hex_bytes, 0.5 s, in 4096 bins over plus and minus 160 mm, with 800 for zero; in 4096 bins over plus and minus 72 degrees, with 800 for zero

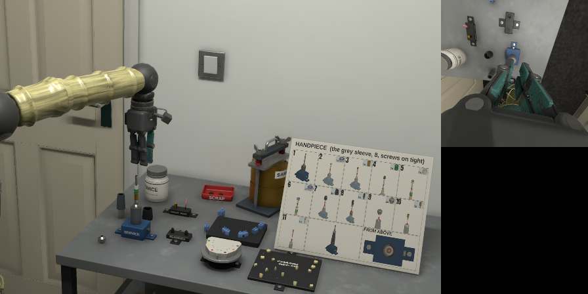R -193 639 1663, 0 100 0, -43 0 -90, 14. Base. Camera 896, 2 34 94, 100 -5 0

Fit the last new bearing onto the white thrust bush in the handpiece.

7D87E29CD800800800FF0800800800
